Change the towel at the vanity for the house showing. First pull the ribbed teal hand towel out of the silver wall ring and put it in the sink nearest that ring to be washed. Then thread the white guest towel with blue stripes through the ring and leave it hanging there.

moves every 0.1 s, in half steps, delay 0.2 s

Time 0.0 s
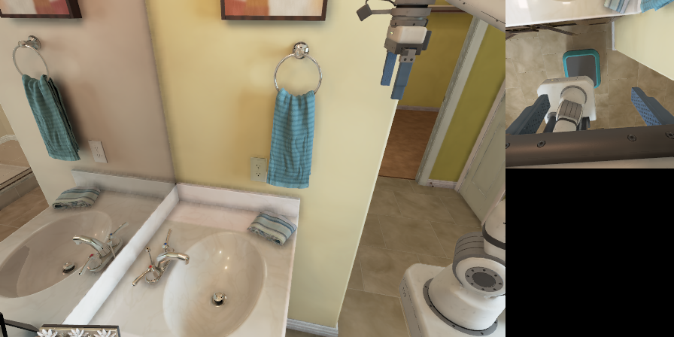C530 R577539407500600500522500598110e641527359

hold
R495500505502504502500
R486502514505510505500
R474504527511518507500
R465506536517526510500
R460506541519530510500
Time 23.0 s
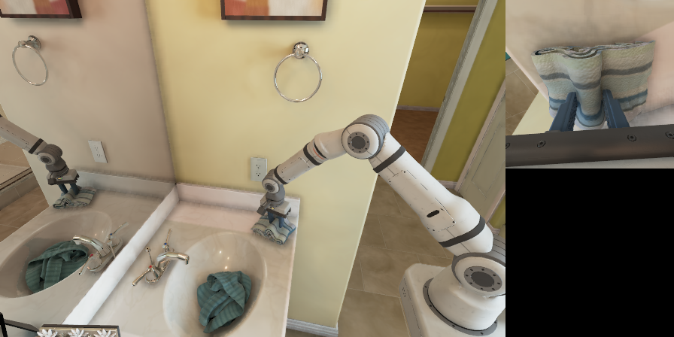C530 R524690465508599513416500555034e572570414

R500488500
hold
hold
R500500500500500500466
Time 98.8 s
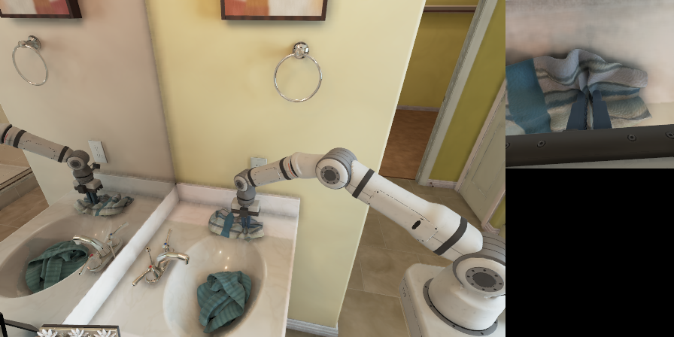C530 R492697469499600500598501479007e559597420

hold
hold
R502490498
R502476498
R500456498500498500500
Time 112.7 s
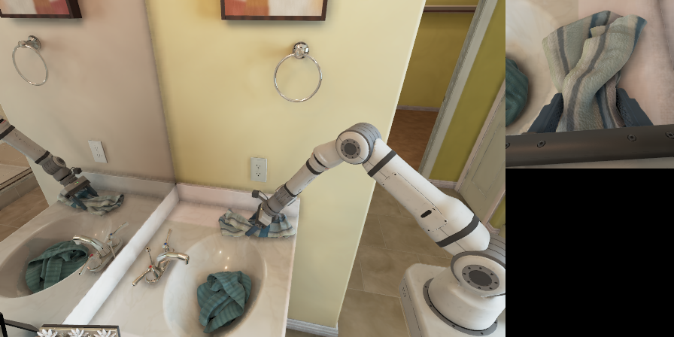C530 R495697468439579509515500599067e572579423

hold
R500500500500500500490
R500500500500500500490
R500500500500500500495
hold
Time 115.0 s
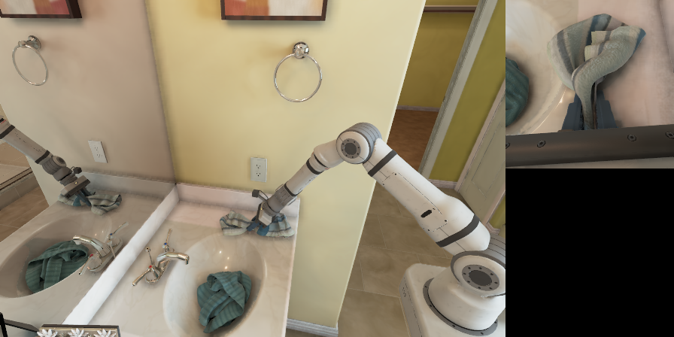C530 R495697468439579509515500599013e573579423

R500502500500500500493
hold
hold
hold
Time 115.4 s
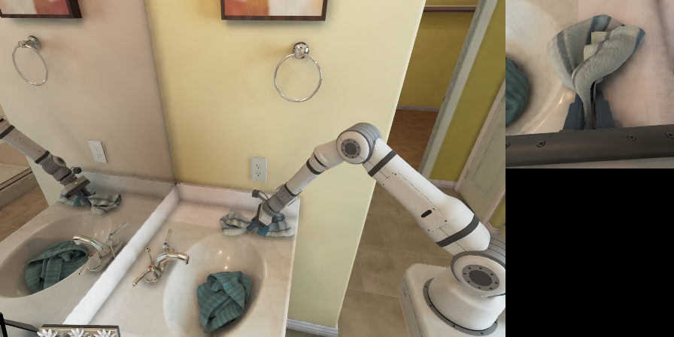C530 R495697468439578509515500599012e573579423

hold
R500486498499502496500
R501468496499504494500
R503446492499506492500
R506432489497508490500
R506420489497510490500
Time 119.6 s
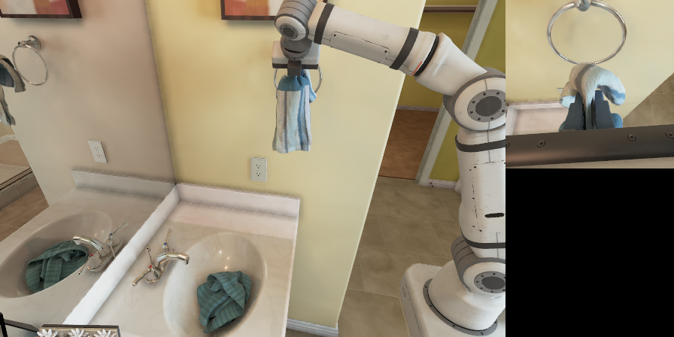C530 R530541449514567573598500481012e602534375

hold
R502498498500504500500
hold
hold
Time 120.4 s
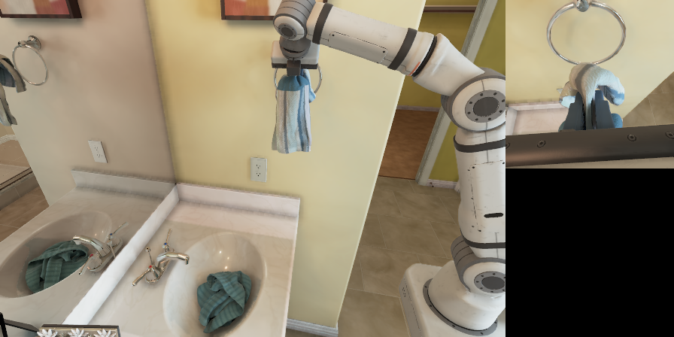C530 R530540449515567573598500480012e602534375

hold
hold
hold
hold
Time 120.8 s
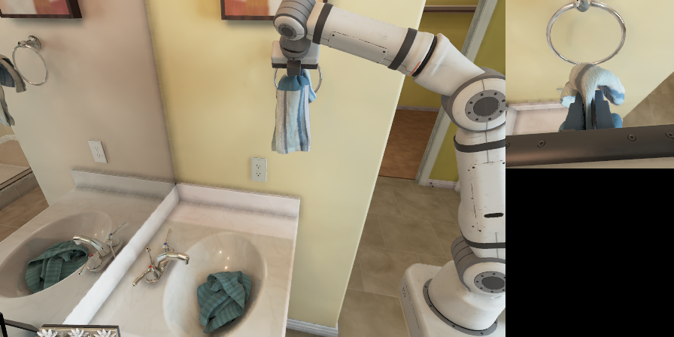C530 R530540449515567573598500480012e602534375

hold
hold
hold
hold
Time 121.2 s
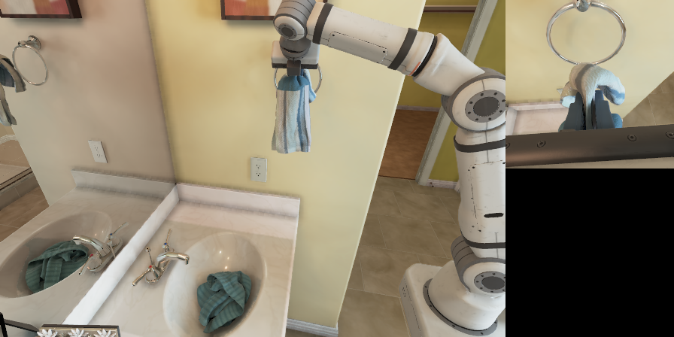C530 R530540449515567573598500480012e602534375

hold
hold
hold
hold
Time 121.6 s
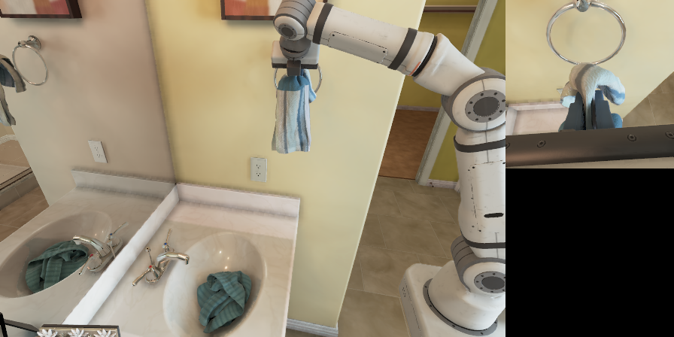C530 R530540449515567573598500480012e602534375

hold
hold
hold
R501494508510504499500
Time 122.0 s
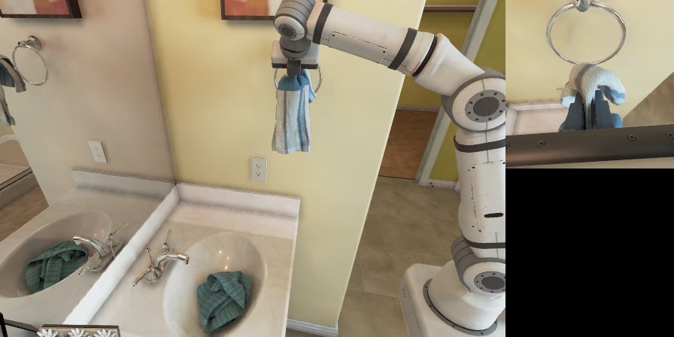C530 R530540449515567573598500480012e602534375

R502486516523504497500
R503478525531502494500
R504474529535502492500
R504474531537502491500
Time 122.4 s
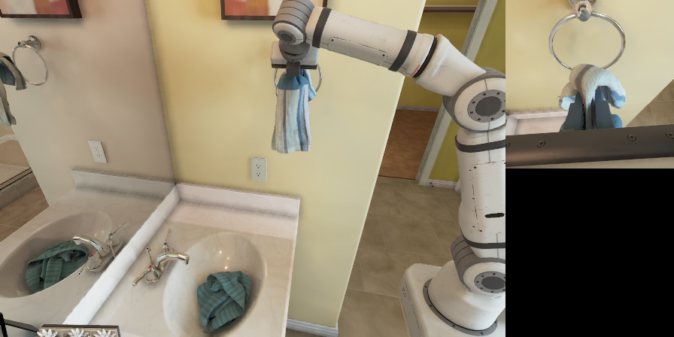C530 R530538452517557580598500479012e603534375

R502474529539502491500
R501476522533502492500
R502480516527502495500
R503490510514502498500
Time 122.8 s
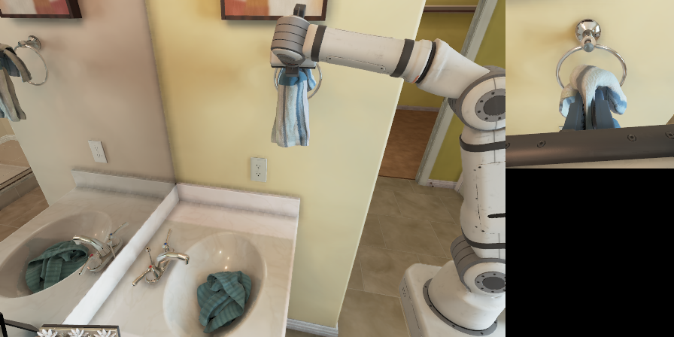C530 R531533458520534592598500479012e604533374

R501496504506502499500
hold
hold
hold
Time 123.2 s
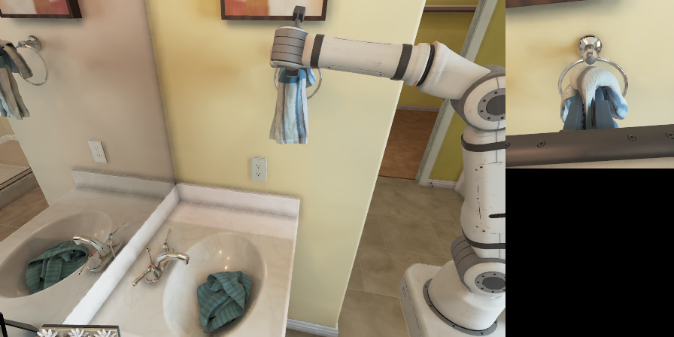C530 R531532459520527594598500479012e605533373

hold
R502500500
hold
hold
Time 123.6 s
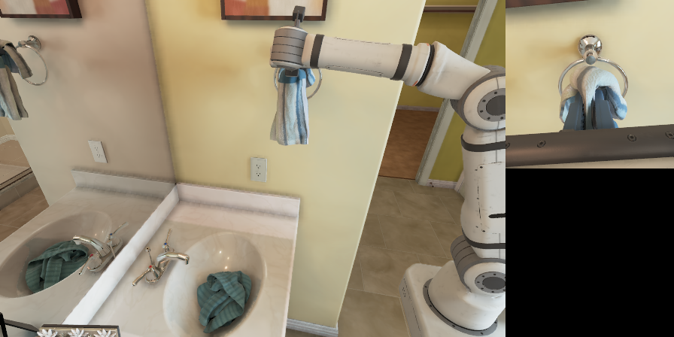C530 R531532459520528594598500479012e605533373

hold
hold
hold
hold
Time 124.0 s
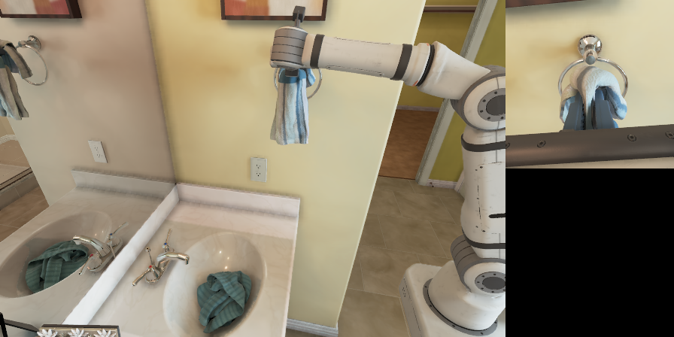C530 R531532459520528594598500479012e605533373

hold
hold
hold
hold
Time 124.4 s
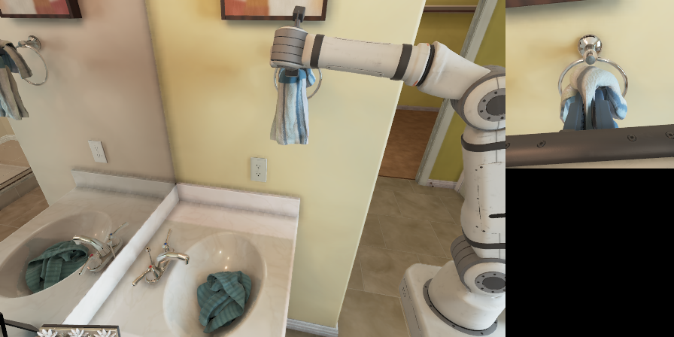C530 R531532459520528594598500479012e605533373

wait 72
R502500502
R502506512502498500500
R505514527504494499500
R508520543506492499500
R509522552508490499500
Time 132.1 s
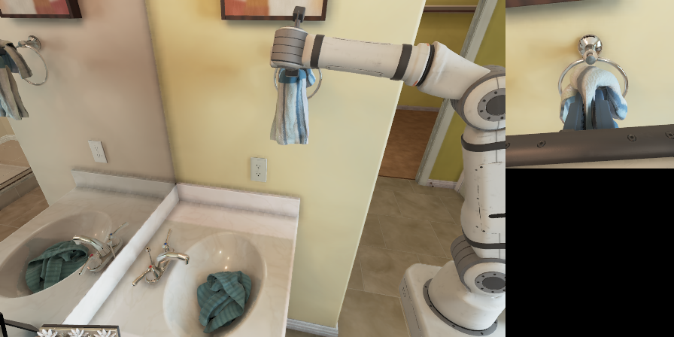C530 R531533461518527595598500481012e606532374

R509522554508488499500
R510522550508490499500
R510518546506492499500
R508516545506492499500
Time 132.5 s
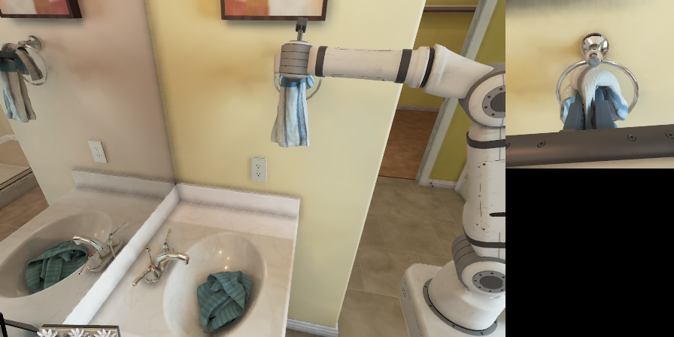C530 R533537471512521597599500488012e610532375

R508512545
R510510544504496501500
R509506541
R509506539504498501500
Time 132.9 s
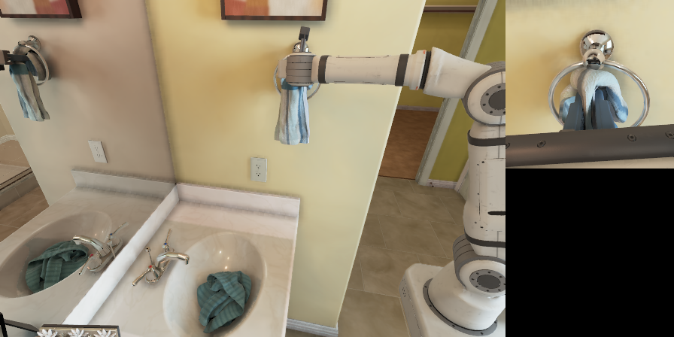C530 R535540480509518598600500491012e610532377

R508502535
R506502531502496500500
R504500519
hold
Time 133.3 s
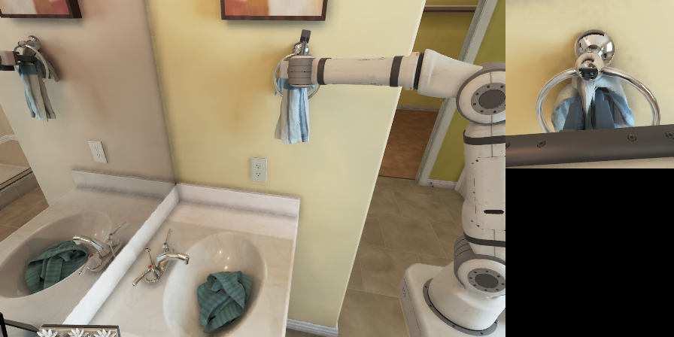C530 R536541488508516598600500492012e609532380

hold
hold
hold
hold
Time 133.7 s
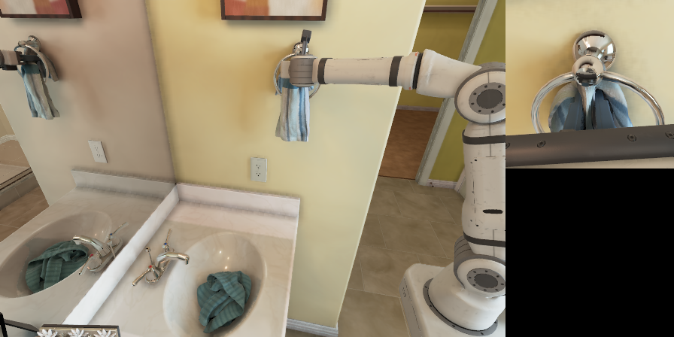C530 R536541489507516598600500493012e609532380

hold
hold
hold
hold
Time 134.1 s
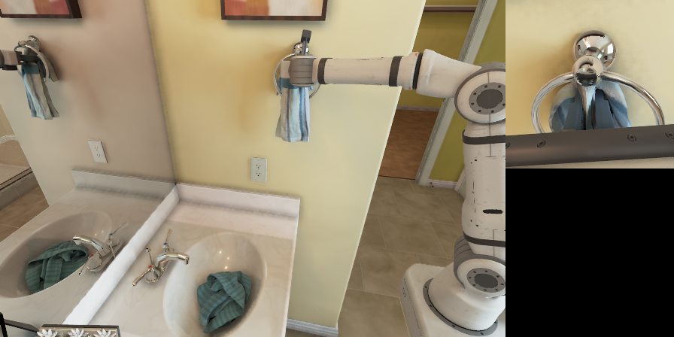C530 R536541489507516598600500493012e609532380

hold
hold
hold
hold
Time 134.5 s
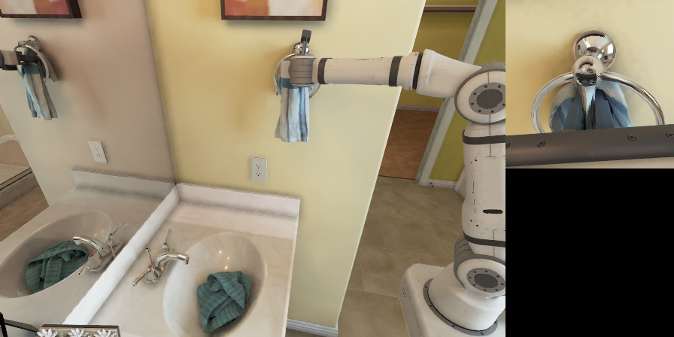C530 R536541489507516598600500493012e609532380

hold
hold
hold
hold
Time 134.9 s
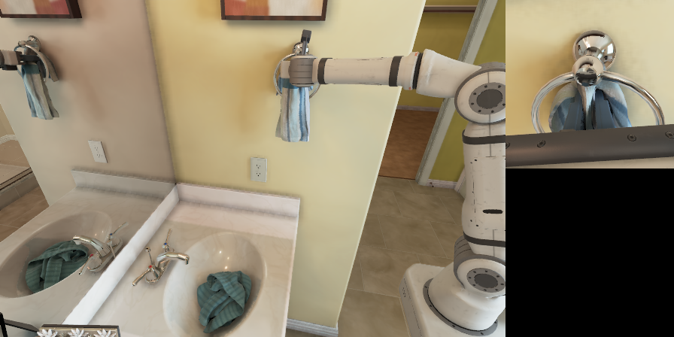C530 R536541489507516598600500493012e609532380

hold
R501512504492500501500
R503526504482504502500
R505540505471506502500
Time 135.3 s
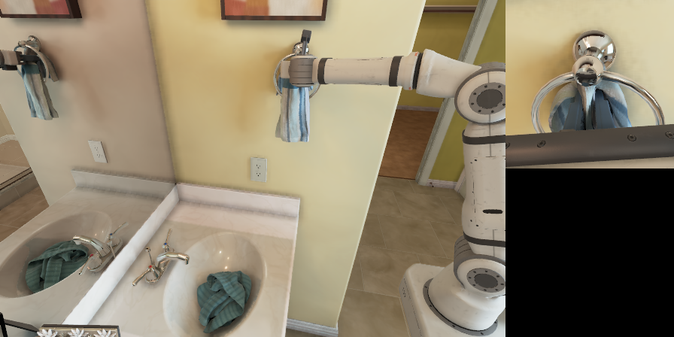C530 R536541489507516598600500493012e609532380

R505548505467508504500
R505552505465508504500
R505552505467508504500
R505550507467510506500
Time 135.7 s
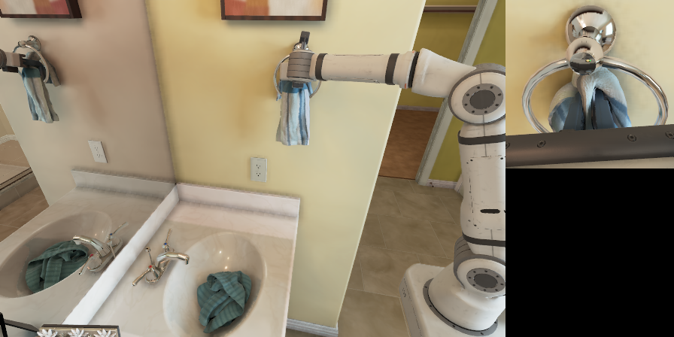C530 R537549489511534593599500488012e607534383

R507548505465510506500
R506548503465510506500
R504546499467508506500
R502540498473506505500
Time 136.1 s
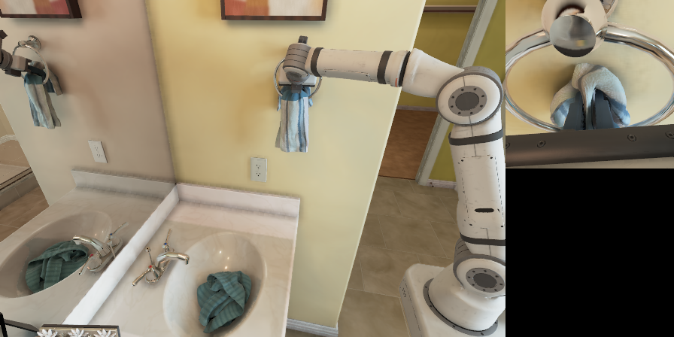C530 R538559489514555582599500483012e603536387

R502532496477506503500
R502522498486504502500
hold
R502510502
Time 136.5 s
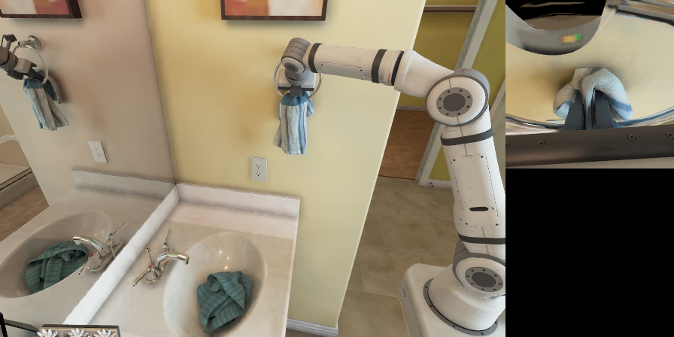C530 R538565488514568571598500480012e602537390

hold
hold
hold
hold
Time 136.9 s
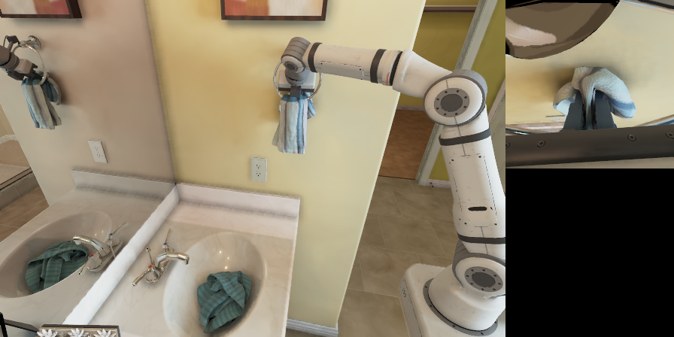C530 R538566488514569571598500481012e602537390

hold
hold
hold
hold
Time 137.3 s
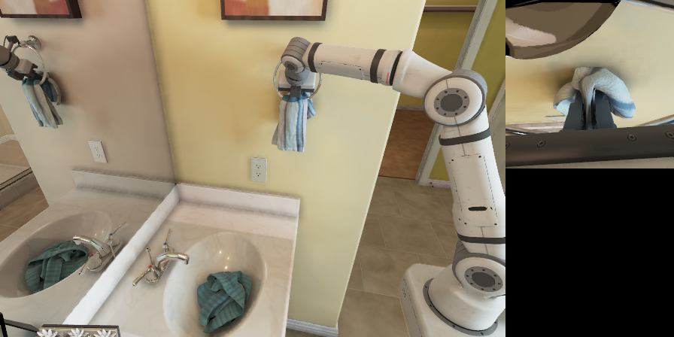C530 R538566488514569571598500481012e602537390

hold
hold
hold
hold
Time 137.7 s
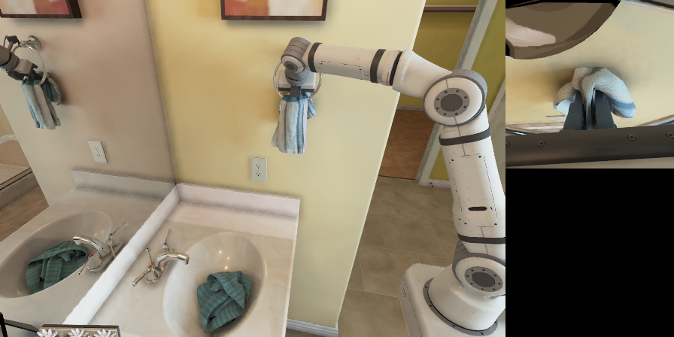C530 R538566488514569571598500481012e602537390

hold
hold
hold
hold
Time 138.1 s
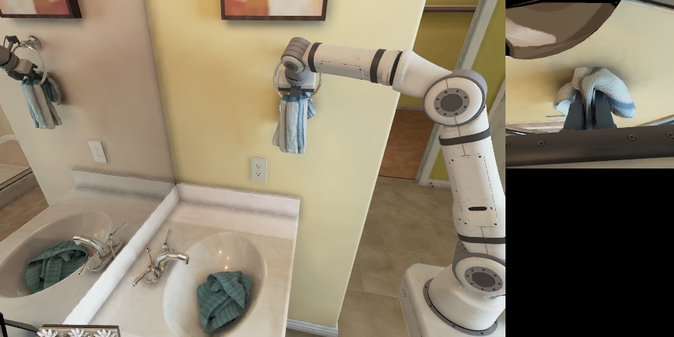C530 R538566488514569571598500481012e602537390

hold
hold
hold
hold
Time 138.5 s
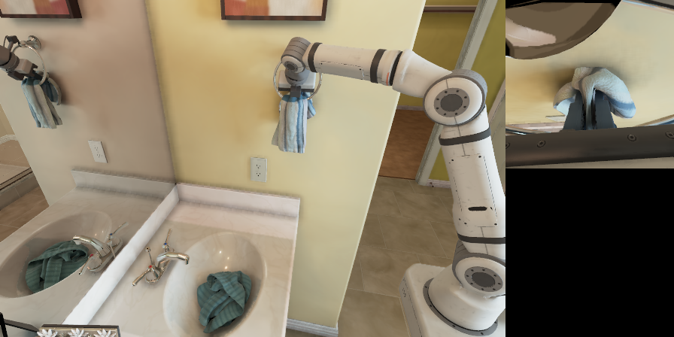C530 R538566488514569571598500481012e602537390

hold
hold
hold
hold
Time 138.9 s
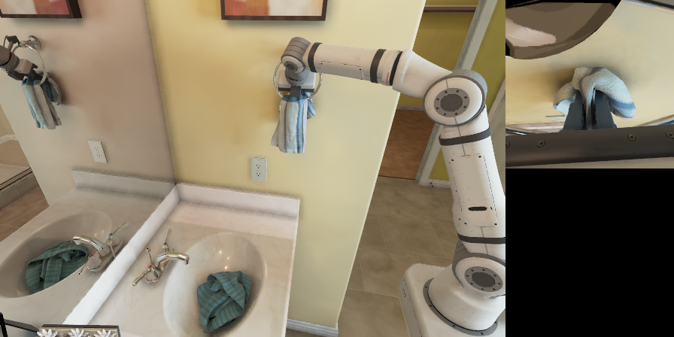C530 R538566488514569571598500481012e602537390

hold
hold
hold
hold
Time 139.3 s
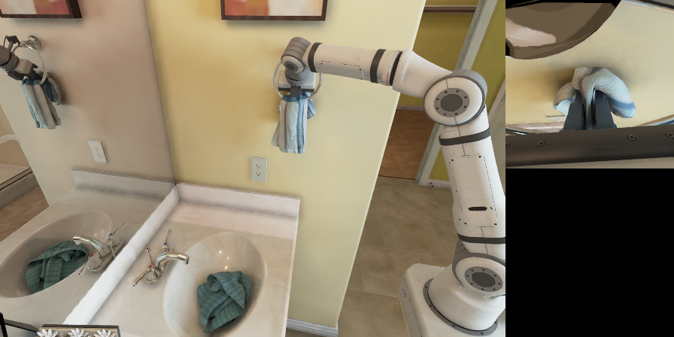C530 R538566488514569571598500481012e602537390

hold
hold
hold
R502504500498502500500
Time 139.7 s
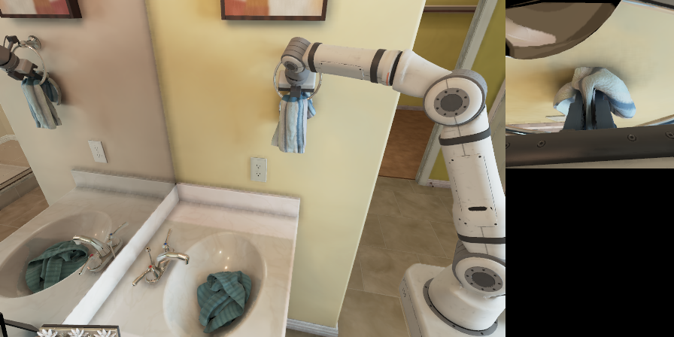C530 R538566488514569571598500481012e602537390

R501506496492502501500
R499510492483502504500
R498514488479502505500
R498518486477502505500
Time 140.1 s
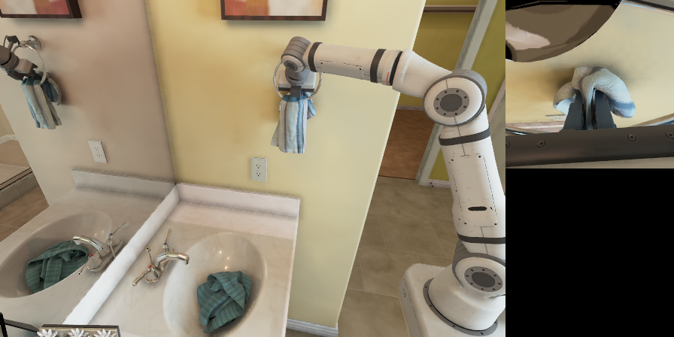C530 R538566487513572568598500481012e601538390

R498522488481502504500
R497524490486502502500
R497524490488502500500
R499520492490502501500
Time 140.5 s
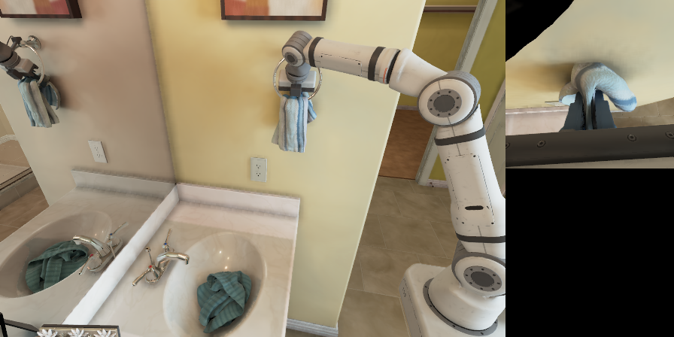C530 R537569485511581558598501480012e600539393

R499514494
R500506498
R500502498
hold
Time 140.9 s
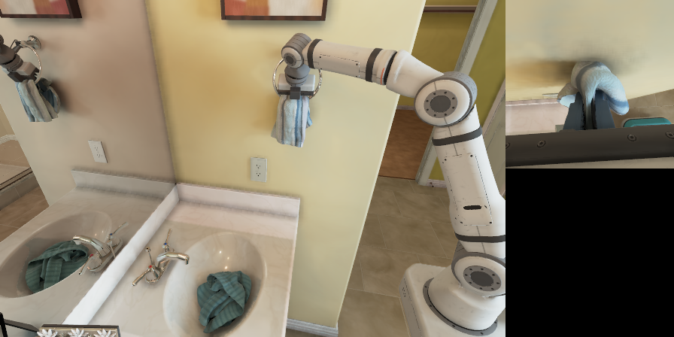C530 R537573484511584553598500480012e600539393

hold
hold
hold
hold
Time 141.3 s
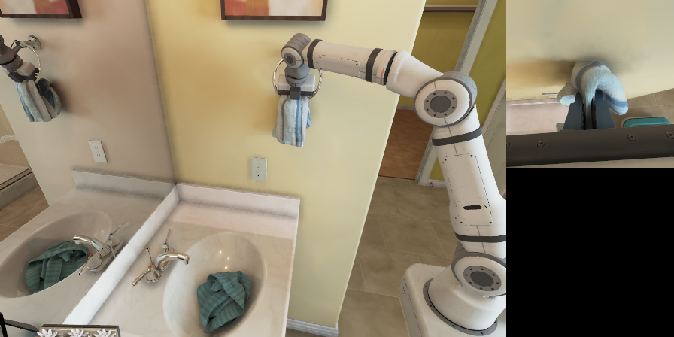C530 R537573484511584553598500480012e600539393

hold
hold
hold
hold
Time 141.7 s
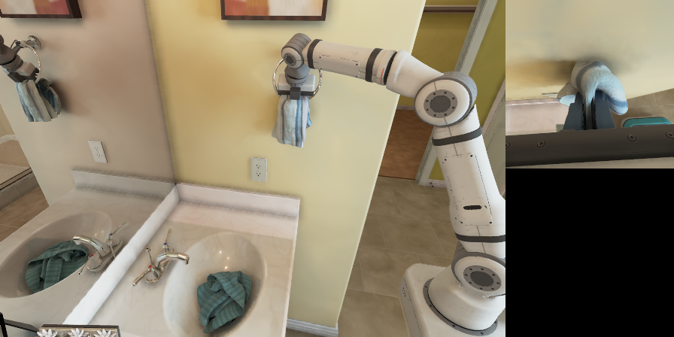C530 R537573484511584553598500480012e600539393

hold
hold
R500500500500502500514
R500500500500500500528
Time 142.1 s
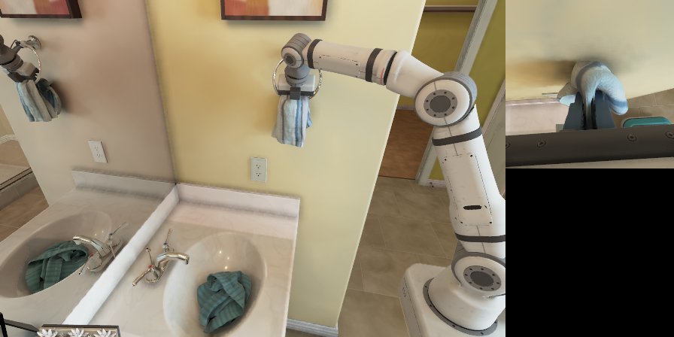C530 R537573484511584553598500480012e600539393

R500498502
R502496502502502500523
R502494502
R502492502500500500507
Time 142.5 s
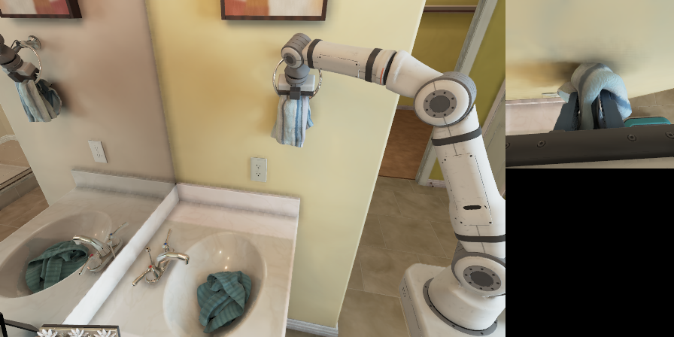C530 R537572484511584553598500480036e600539394

R500492502
R501494504502500500504
R501494508506500499500
R502492512510500497505
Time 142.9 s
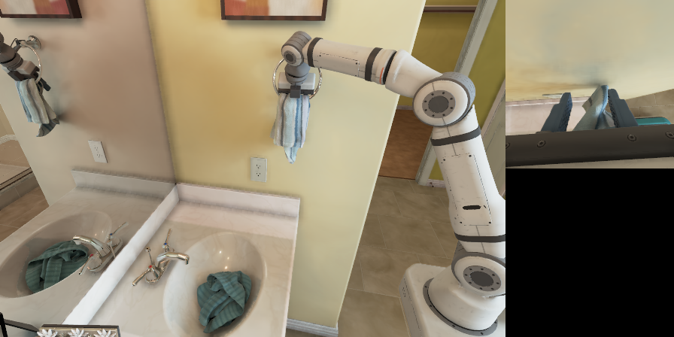C530 R537571485511584553598500480051e599540394

R504486515516500498500
R504482515519500496505
R503478508521500497500
R500476502521500497504
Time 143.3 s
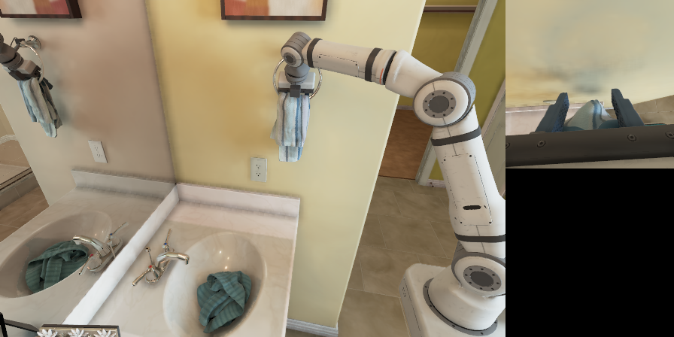C530 R538569487512579560598500480061e600539393

R498476500519500496500
R500478498515500496500
R500488500
hold
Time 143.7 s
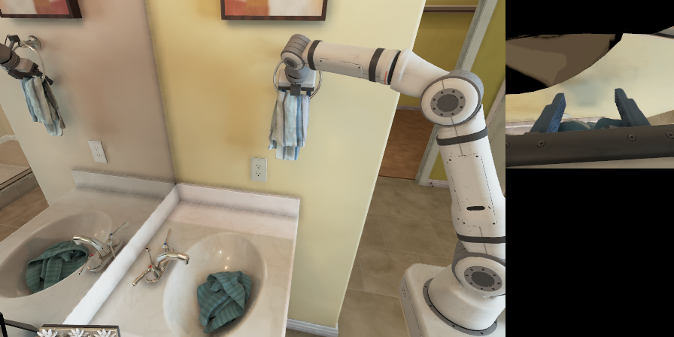C530 R538564488515569571598500479066e601537390

hold
hold
hold
hold
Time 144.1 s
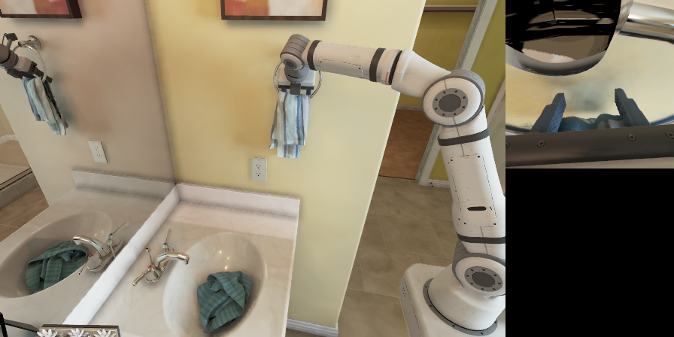C530 R538563488515568571598500479066e601537390

hold
hold
hold
hold
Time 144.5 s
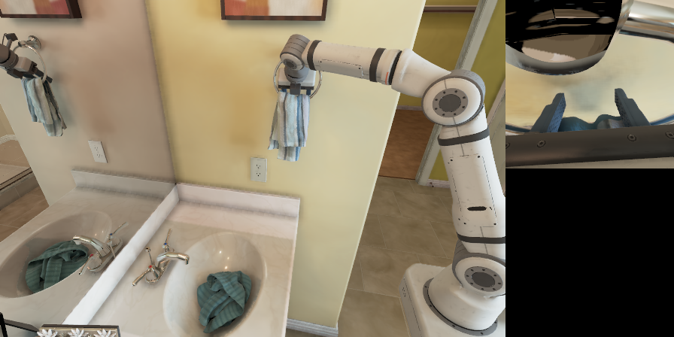C530 R538564488515569571598500479066e601537390

hold
hold
hold
hold
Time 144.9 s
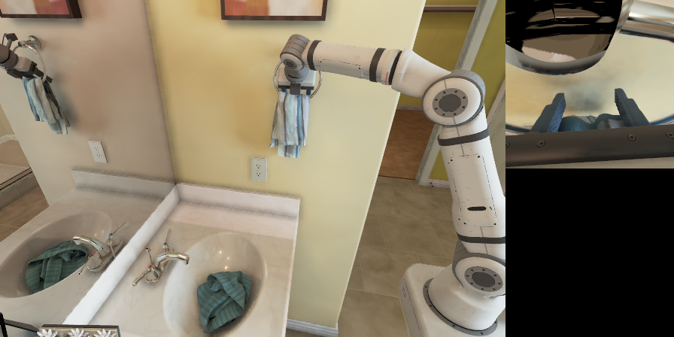C530 R538564488515569571598500479066e601537390

hold
hold
hold
hold
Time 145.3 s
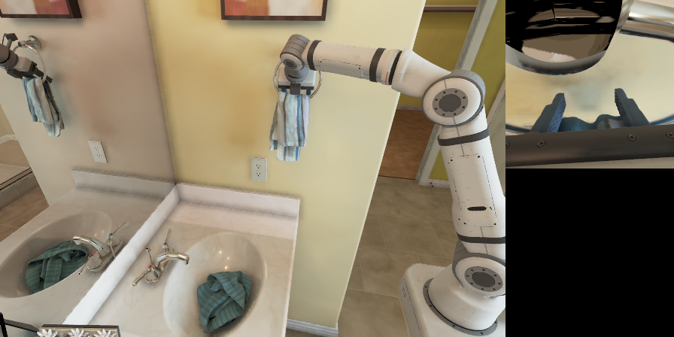C530 R538564488515569571598500479066e601537390

hold
hold
hold
hold
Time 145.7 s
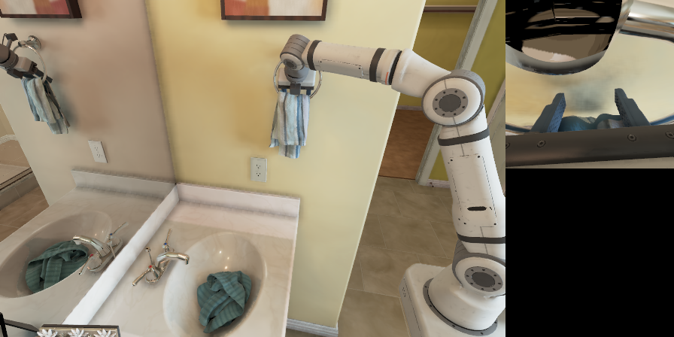C530 R538564488515569571598500479066e601537390

hold
hold
hold
hold
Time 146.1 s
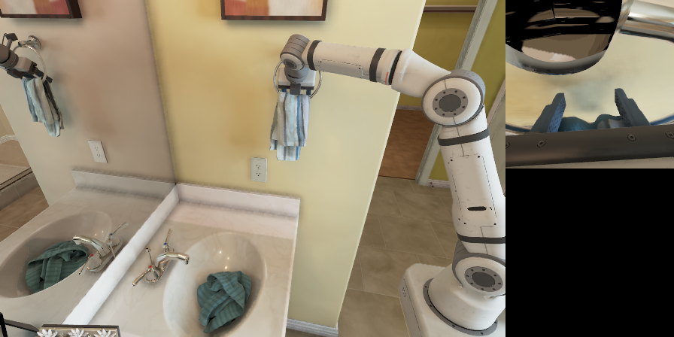C530 R538564488515569571598500479066e601537390

hold
hold
hold
hold
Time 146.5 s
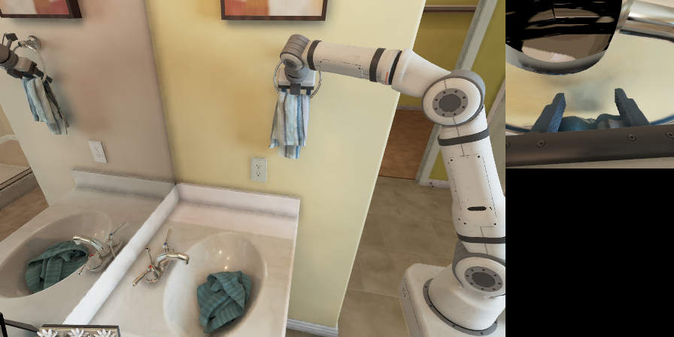C530 R538564488515569571598500479066e601537390

hold
hold
hold
hold
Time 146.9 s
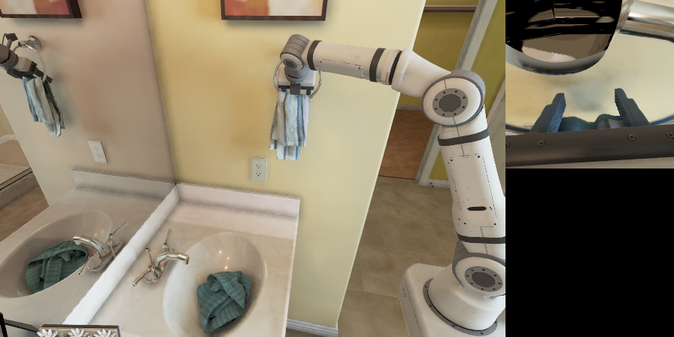C530 R538564488515569571598500479066e601537390

hold
hold
hold
hold
